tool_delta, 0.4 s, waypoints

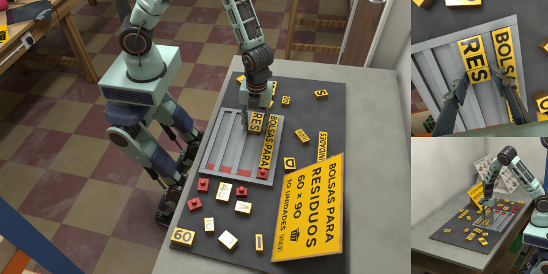R 103 814 753, 1 100 2, 96 0 -27, 50. Base. Camera 869, -6 75 66, 100 8 0

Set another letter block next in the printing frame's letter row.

R487502478500500505500 B500500500
